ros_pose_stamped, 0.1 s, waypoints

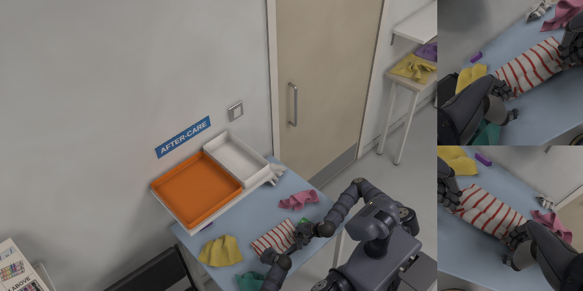R 406 -11 18, 3 12 -99, 100 -7 2, 28, tips 15 25 124, 21 68 125, 4 69 125, -13 69 121, -27 71 109. L 417 161 18, 1 -13 -99, -100 7 -2, 28, tips 14 -25 124, 21 -68 125, 4 -69 125, -12 -69 121, -28 -71 110. Base. Camera -274 777 1763, 60 -37 -71, -63 -77 -13
right_pose: {position: {x: 0.4055, y: -0.0110, z: 0.0179}, orientation: {x: -0.730, y: -0.681, z: -0.051, w: 0.037}}
right_gripper: {position: 0.0281}
right_thumb: {thumb_x: 0.0152, thumb_y: 0.0255, thumb_z: 0.1243}
right_index: {index_x: 0.0212, index_y: 0.0684, index_z: 0.1249}
right_middle: {middle_x: 0.0041, middle_y: 0.0688, middle_z: 0.1250}
right_ring: {ring_x: -0.0127, ring_y: 0.0691, ring_z: 0.1215}
right_little: {little_x: -0.0271, little_y: 0.0711, little_z: 0.1091}
left_pose: {position: {x: 0.4172, y: 0.1607, z: 0.0178}, orientation: {x: 0.681, y: -0.729, z: 0.049, w: 0.040}}
left_gripper: {position: 0.0283}
left_thumb: {thumb_x: 0.0145, thumb_y: -0.0253, thumb_z: 0.1240}
left_index: {index_x: 0.0214, index_y: -0.0684, index_z: 0.1248}
left_middle: {middle_x: 0.0041, middle_y: -0.0689, middle_z: 0.1252}
left_ring: {ring_x: -0.0123, ring_y: -0.0694, ring_z: 0.1212}
left_little: {little_x: -0.0278, little_y: -0.0714, little_z: 0.1095}
base: {forward: 0.0000, left: 0.0000, turn_left: 0.000}

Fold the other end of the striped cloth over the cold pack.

right_pose: {position: {x: 0.3845, y: -0.0094, z: 0.0192}, orientation: {x: -0.731, y: -0.678, z: -0.014, w: 0.077}}
right_gripper: {position: 0.0327}
right_thumb: {thumb_x: 0.0152, thumb_y: 0.0227, thumb_z: 0.1243}
right_index: {index_x: 0.0212, index_y: 0.0707, index_z: 0.1249}
right_middle: {middle_x: 0.0041, middle_y: 0.0710, middle_z: 0.1250}
right_ring: {ring_x: -0.0127, ring_y: 0.0713, ring_z: 0.1215}
right_little: {little_x: -0.0271, little_y: 0.0733, little_z: 0.1091}
left_pose: {position: {x: 0.3960, y: 0.1622, z: 0.0205}, orientation: {x: 0.683, y: -0.726, z: 0.008, w: 0.076}}
left_gripper: {position: 0.0327}
left_thumb: {thumb_x: 0.0150, thumb_y: -0.0235, thumb_z: 0.1240}
left_index: {index_x: 0.0214, index_y: -0.0700, index_z: 0.1248}
left_middle: {middle_x: 0.0041, middle_y: -0.0701, middle_z: 0.1252}
left_ring: {ring_x: -0.0123, ring_y: -0.0715, ring_z: 0.1212}
left_little: {little_x: -0.0278, little_y: -0.0735, little_z: 0.1095}
base: {forward: -0.0008, left: 0.0000, turn_left: 0.000}
